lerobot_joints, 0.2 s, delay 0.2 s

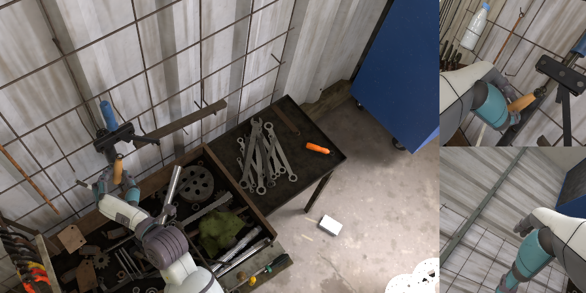R joints 77 37 -25 135 -140 65 -55, 645 -29 833, 32 95 -1, 95 -32 -3, 119, tips 21 -14 152, 30 130 154, 6 130 155. L joints 17 4 47 123 -13 -40 85, 503 713 389, 89 32 -33, 24 -94 -24, 18, tips 20 -37 153, 29 -76 154, 5 -76 154. Torso joints 476. Camera 60 396 1495, 46 5 -89, 16 -99 3
{"right_j1.pos": 77.0, "right_j2.pos": 37.2, "right_j3.pos": -25.1, "right_j4.pos": 134.8, "right_j5.pos": -140.5, "right_j6.pos": 65.3, "right_j7.pos": -55.2, "right_grip.pos": 100, "right_thumb_x.pos": 21.3, "right_thumb_y.pos": -13.6, "right_thumb_z.pos": 151.9, "right_index_x.pos": 29.9, "right_index_y.pos": 129.6, "right_index_z.pos": 153.6, "right_middle_x.pos": 5.7, "right_middle_y.pos": 130.2, "right_middle_z.pos": 154.5, "left_j1.pos": 17.4, "left_j2.pos": 3.5, "left_j3.pos": 46.6, "left_j4.pos": 122.9, "left_j5.pos": -12.9, "left_j6.pos": -40.1, "left_j7.pos": 84.6, "left_grip.pos": 15, "left_thumb_x.pos": 20.0, "left_thumb_y.pos": -37.3, "left_thumb_z.pos": 152.8, "left_index_x.pos": 29.4, "left_index_y.pos": -75.6, "left_index_z.pos": 154.0, "left_middle_x.pos": 5.5, "left_middle_y.pos": -76.2, "left_middle_z.pos": 154.0, "t1.pos": 476.1}

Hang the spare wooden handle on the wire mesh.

{"right_j1.pos": 77.1, "right_j2.pos": 37.2, "right_j3.pos": -25.1, "right_j4.pos": 134.9, "right_j5.pos": -140.4, "right_j6.pos": 65.4, "right_j7.pos": -55.1, "right_grip.pos": 100, "right_thumb_x.pos": 21.2, "right_thumb_y.pos": -13.5, "right_thumb_z.pos": 151.9, "right_index_x.pos": 30.0, "right_index_y.pos": 129.5, "right_index_z.pos": 153.6, "right_middle_x.pos": 5.7, "right_middle_y.pos": 130.2, "right_middle_z.pos": 154.5, "left_j1.pos": 19.3, "left_j2.pos": 8.8, "left_j3.pos": 43.9, "left_j4.pos": 121.3, "left_j5.pos": -14.0, "left_j6.pos": -46.8, "left_j7.pos": 87.8, "left_grip.pos": 3, "left_thumb_x.pos": 22.7, "left_thumb_y.pos": -62.7, "left_thumb_z.pos": 144.2, "left_index_x.pos": 29.0, "left_index_y.pos": -59.7, "left_index_z.pos": 148.3, "left_middle_x.pos": 6.0, "left_middle_y.pos": -67.8, "left_middle_z.pos": 150.8, "t1.pos": 475.8}
